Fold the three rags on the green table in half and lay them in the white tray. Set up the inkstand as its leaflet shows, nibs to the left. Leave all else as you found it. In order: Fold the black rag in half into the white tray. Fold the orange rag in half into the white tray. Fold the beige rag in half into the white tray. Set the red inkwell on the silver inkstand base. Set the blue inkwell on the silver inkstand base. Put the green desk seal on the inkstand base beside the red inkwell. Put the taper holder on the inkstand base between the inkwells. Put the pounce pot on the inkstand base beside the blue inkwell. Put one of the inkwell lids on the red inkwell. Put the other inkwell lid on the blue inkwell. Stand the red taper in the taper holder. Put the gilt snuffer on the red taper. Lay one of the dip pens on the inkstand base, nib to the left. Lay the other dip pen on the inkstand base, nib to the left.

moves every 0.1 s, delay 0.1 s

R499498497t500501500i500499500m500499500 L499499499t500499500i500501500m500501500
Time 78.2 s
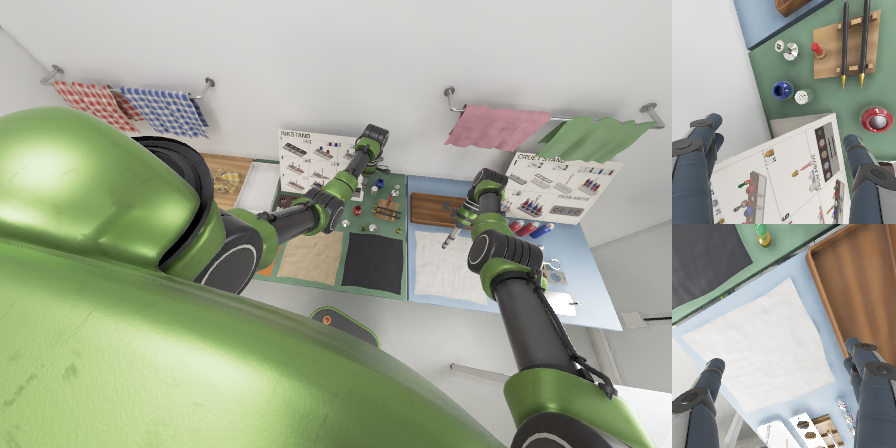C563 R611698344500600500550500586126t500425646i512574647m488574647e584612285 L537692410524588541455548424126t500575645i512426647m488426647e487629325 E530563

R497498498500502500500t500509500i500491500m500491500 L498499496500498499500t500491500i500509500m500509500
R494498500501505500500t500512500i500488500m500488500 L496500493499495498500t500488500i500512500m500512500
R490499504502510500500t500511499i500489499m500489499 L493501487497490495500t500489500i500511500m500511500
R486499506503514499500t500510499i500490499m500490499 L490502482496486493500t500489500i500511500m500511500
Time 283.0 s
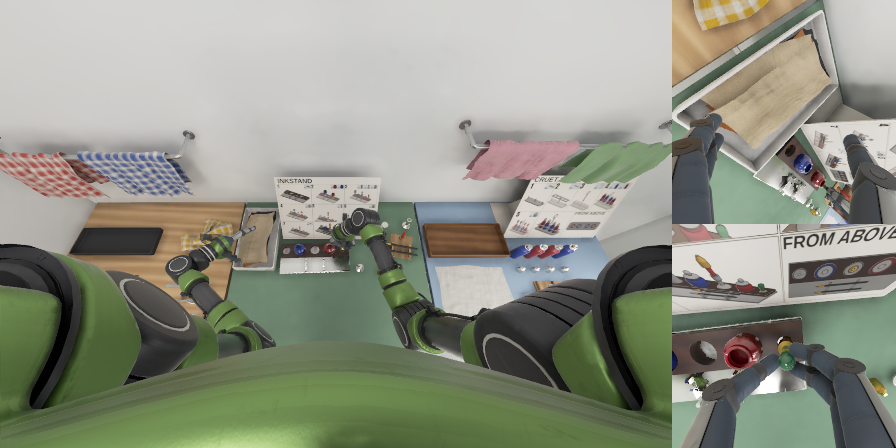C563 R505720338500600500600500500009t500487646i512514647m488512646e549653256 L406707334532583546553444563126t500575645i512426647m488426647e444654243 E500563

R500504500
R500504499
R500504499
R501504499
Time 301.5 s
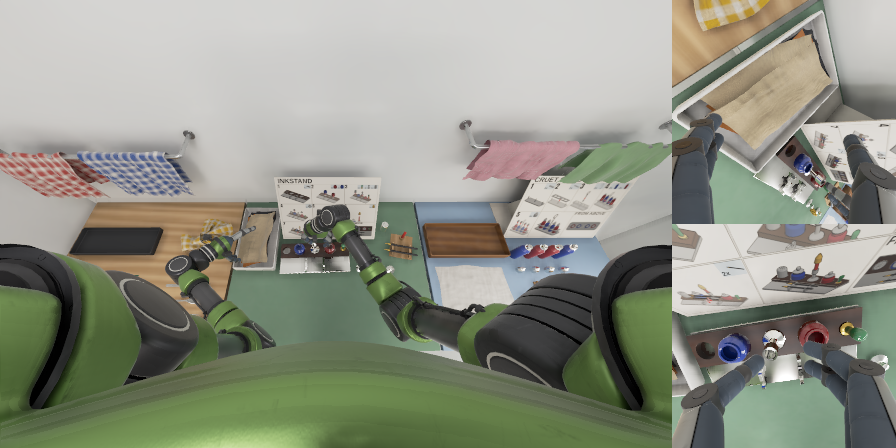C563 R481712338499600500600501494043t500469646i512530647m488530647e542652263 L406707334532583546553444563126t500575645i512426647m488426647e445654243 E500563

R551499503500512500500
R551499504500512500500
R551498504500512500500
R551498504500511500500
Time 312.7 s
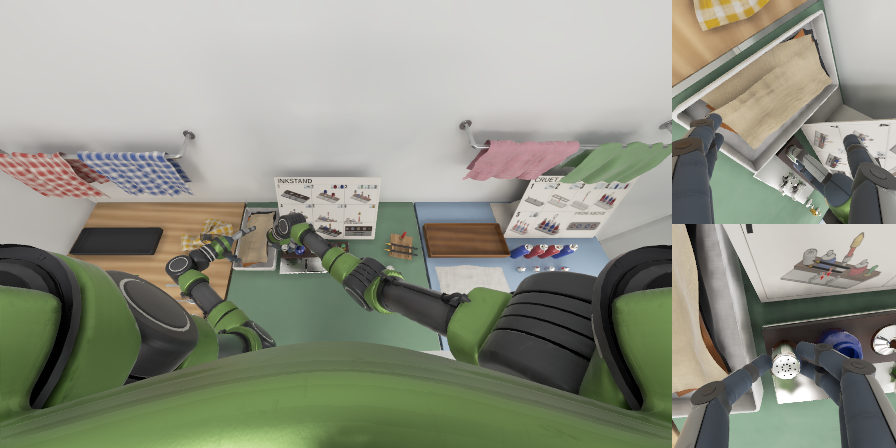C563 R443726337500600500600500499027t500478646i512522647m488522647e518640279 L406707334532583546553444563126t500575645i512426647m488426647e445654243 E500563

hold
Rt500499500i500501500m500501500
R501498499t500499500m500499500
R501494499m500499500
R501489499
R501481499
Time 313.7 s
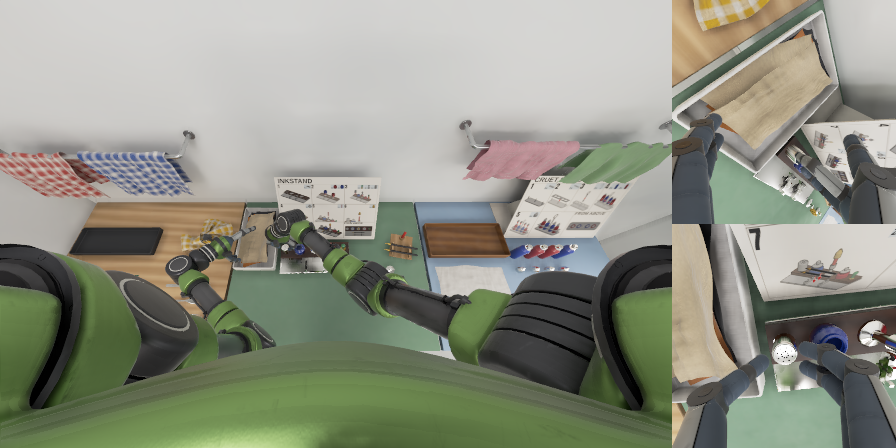C563 R444718336500600500600500499032t500475646i512524647m488524647e521642276 L406707334532583546553444563126t500575645i512426647m488426647e445654243 E500563

R509490492
hold
R501499499500499500500
hold
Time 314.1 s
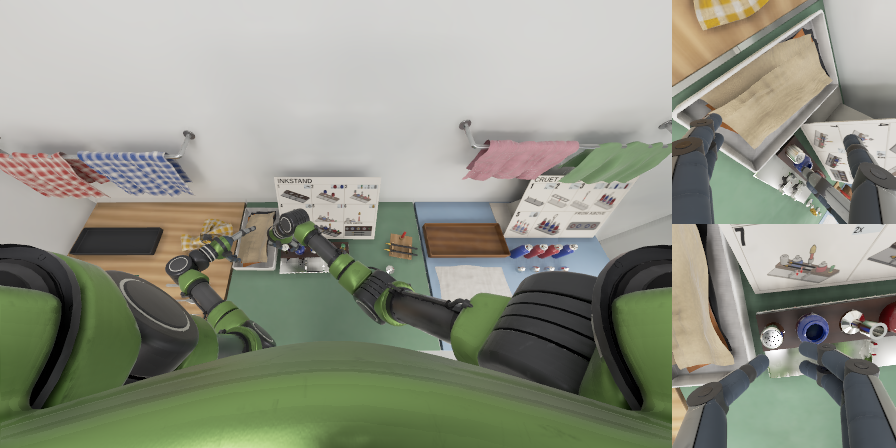C563 R447714333500600500600500499032t500475646i512524647m488524647e525645272 L406707334532583546553444563126t500575645i512426647m488426647e445654244 E500563

hold
hold
R516496492t500503500i500497500m500497500
R532494486t500504499i500497499m500497499
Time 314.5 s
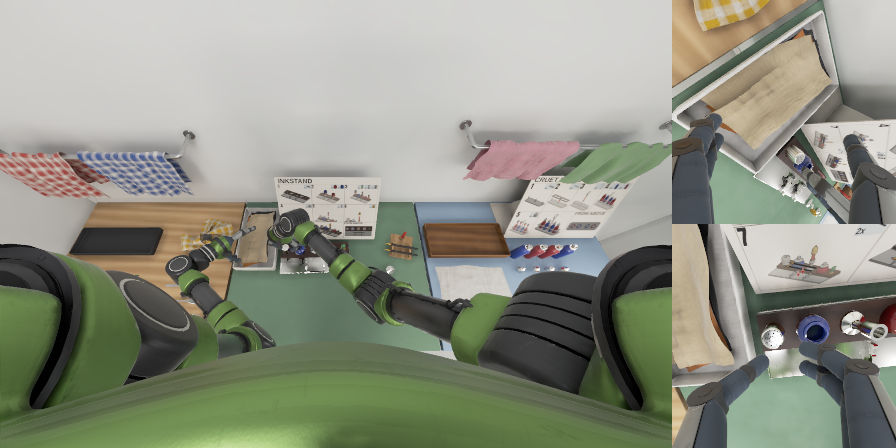C563 R447714333500600500600500500032t500475646i512524647m488524647e525645272 L406707334532583546553444563126t500575645i512426647m488426647e445654243 E500563

R547496482t500502500i500497500m500498500
R553499482t500503499m500498499
R556502484t500500501m500500501
R556503484
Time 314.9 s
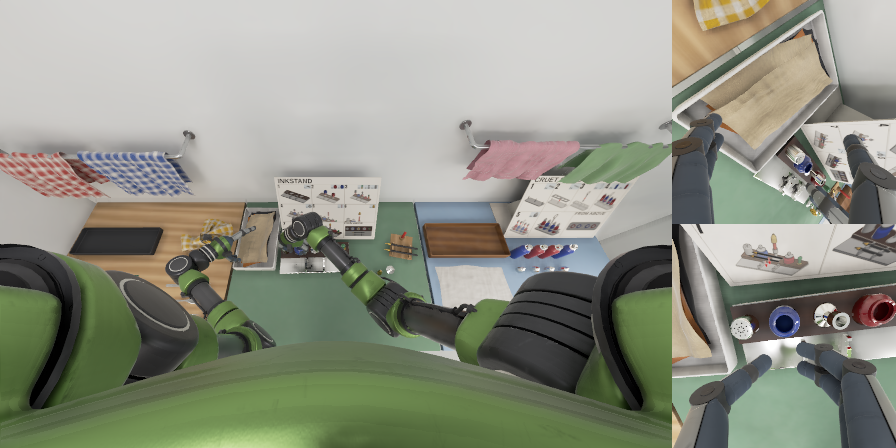C563 R460712329499600500600501500026t500478645i512522647m488521646e535650264 L406707334532583546553444563126t500575645i512426647m488426647e445654243 E500563

R555504485t500499500
R555504484
R555504485
R555504485
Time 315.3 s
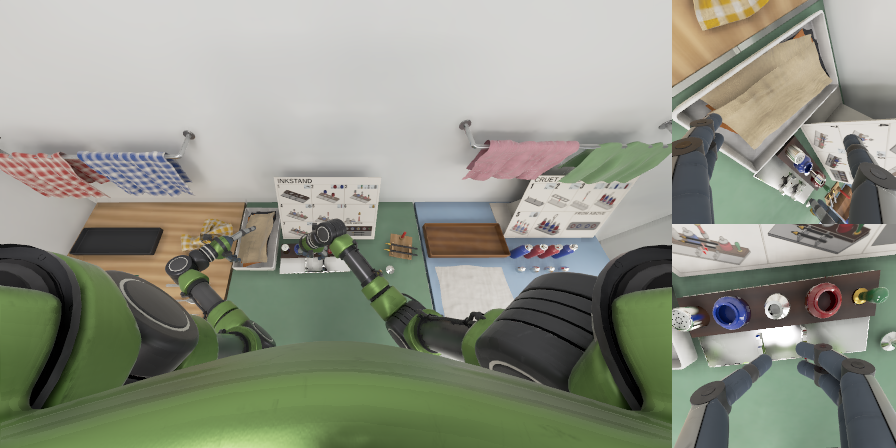C563 R478714324499600500600501500026t500478645i512521647m488521647e547653253 L406707334532583546553444563126t500575645i512426647m488426647e445654243 E500563

R553506488
R551508491
R550510494m500500499
R549510495
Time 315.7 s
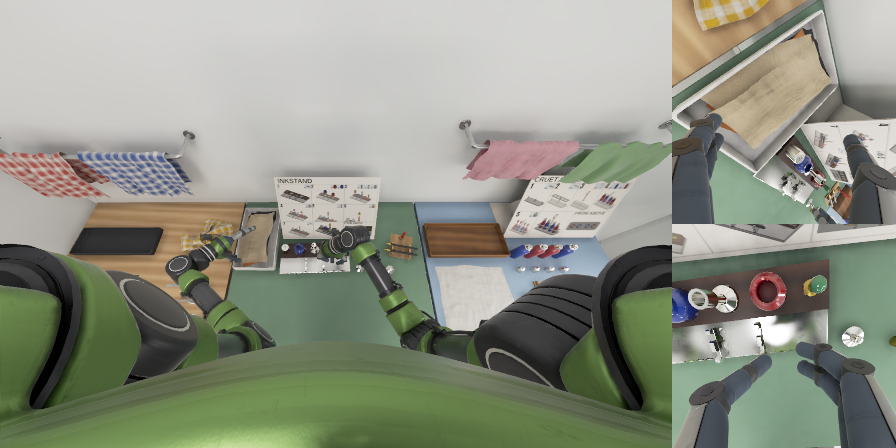C563 R496716320499600500600501500026t500478645i512521647m488521647e554654243 L406707334532583546553444563126t500575645i512426647m488426647e444654244 E500563

R549510495
R548511494
R542513495
R535515496
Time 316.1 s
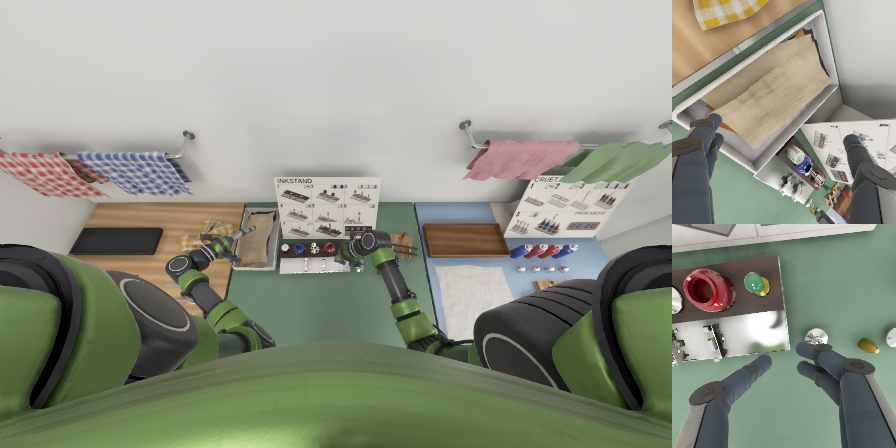C563 R513719318499600500600501500026t500478645i512521647m488521646e555654235 L406707334532583546553444563126t500575645i512426647m488426647e444654244 E500563

R524515498
R515513498
R507509499
R503504499
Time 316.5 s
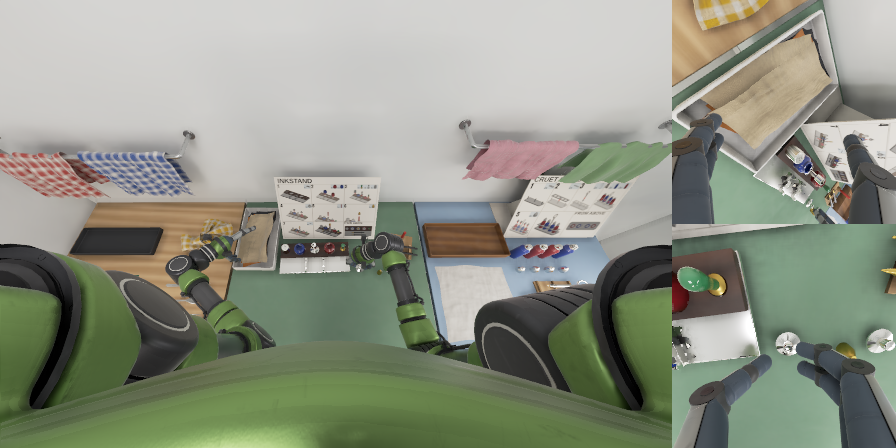C563 R523724317499600500600501500026t500478645i512521647m488521646e554653233 L406707334532583546553444563126t500575645i512426647m488426647e444654244 E500563

hold
hold
R500505499
R500511499
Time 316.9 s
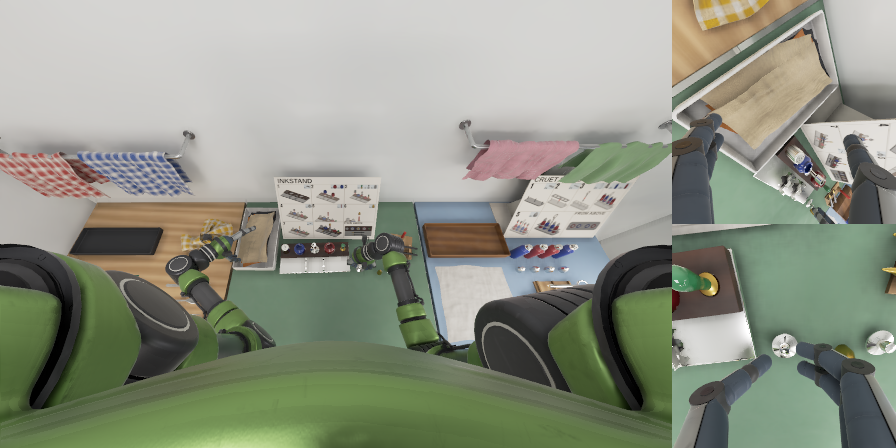C563 R523726317500600500600500500026t500478645i512521647m488521646e554653233 L406707334532583546553444563126t500575645i512426647m488426647e444654244 E500563

R500516499
R500516499
R500511499
hold
